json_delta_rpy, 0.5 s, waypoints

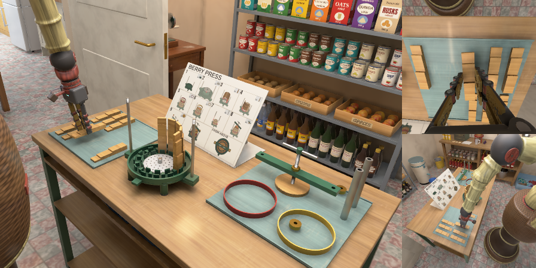R 383 430 65, 14 1 -99, -45 89 -5, 28. Base. Camera 314 -773 678, 37 79 -48, 91 -40 4

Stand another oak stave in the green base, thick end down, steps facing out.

{"arm": {"position": {"x": 62.7, "y": -46.3, "z": 38.1}, "rotation": {"roll": -27.7, "pitch": 15.0, "yaw": 20.0}, "grip": 0.14}}
